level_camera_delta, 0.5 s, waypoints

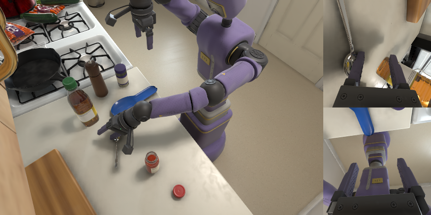R -59 421 569, 0 100 0, -53 0 85, 68. L -192 628 319, -75 65 -12, -65 -76 -1, 42. Camera 661, 0 82 57, 100 0 0

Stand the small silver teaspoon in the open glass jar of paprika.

R500500500500500500500 L545507510470541455501
